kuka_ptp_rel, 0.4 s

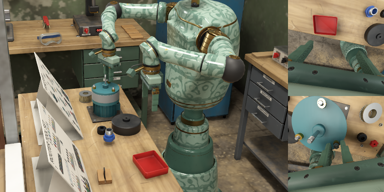R joints 96 24 -100 102 119 -97 81, 432 -71 166, 0 0 -100, 44 -90 0, 23. L joints 111 79 -99 119 136 -118 79, 372 382 263, 0 0 -100, 0 -100 0, 110. Torso joints 399. Base. Camera 822 1706 979, -27 -85 -45, -96 29 4

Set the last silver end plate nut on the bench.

R: PTP_REL {A1 0.04, A2 -0.10, A3 0.17, A4 0.05, A5 0.20, A6 -0.27, A7 0.35}
R: GRIP(0.1)
L: PTP_REL {A1 0.08, A2 0.01, A3 0.01, A4 0.01, A5 0.10, A6 -0.09, A7 0.05}
